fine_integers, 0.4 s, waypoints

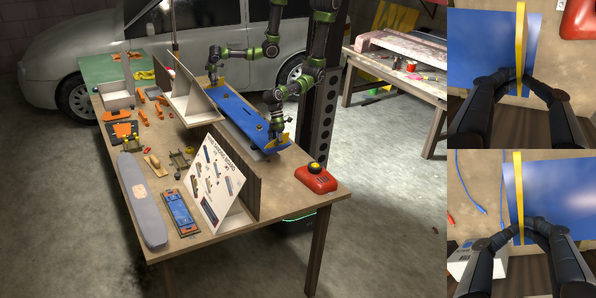R 433 -400 143, -3 5 -100, -3 100 5, 0, tips 0 -9 144, 12 8 146, -12 7 146. L 430 401 141, -2 -13 -99, 1 99 -13, 0, tips 0 7 143, 12 -10 147, -12 -9 146. Base. Camera 1311 1787 1154, -33 -77 -54, -91 40 -1
43294,-39981,14275,485,-31136,-762,0,0,-909,14384,1152,811,14558,-1152,714,14594,43029,40080,14075,-178,-31163,2012,0,0,706,14334,1151,-958,14667,-1151,-934,14585,0,0,0

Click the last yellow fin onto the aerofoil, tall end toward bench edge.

43119,-39930,14415,476,-31113,-749,588,0,-1194,14430,1152,1153,14597,-1151,1051,14623,42946,39940,14218,-73,-31310,1981,561,0,985,14366,1152,-1302,14696,-1152,-1274,14620,1,-54,-1
